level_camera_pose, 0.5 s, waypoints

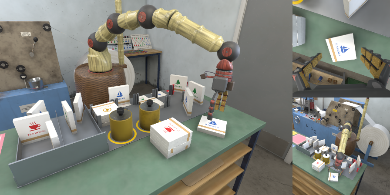R 313 388 632, -6 99 -12, 62 13 78, 132. Base. Camera 456, 0 43 90, 100 -1 0
R578597408494599488562513578132 B500500500

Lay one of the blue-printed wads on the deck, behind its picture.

R578598406500600500548500588132
